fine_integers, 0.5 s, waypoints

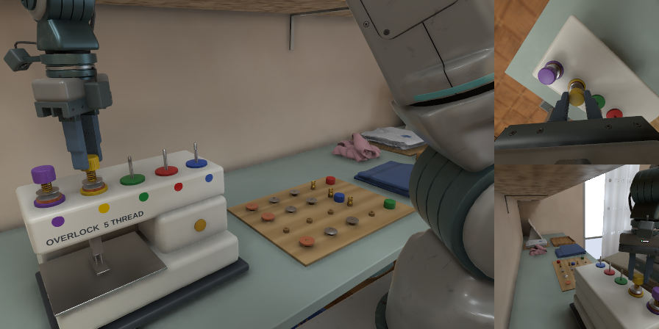R 495 269 261, 0 1 -100, 76 -65 0, 26. Base. Camera -44 329 418, 79 -51 -34, -55 -83 -2
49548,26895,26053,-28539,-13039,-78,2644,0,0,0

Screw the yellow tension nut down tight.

49568,26914,25924,-28165,-13758,8,4144,-7,1,1
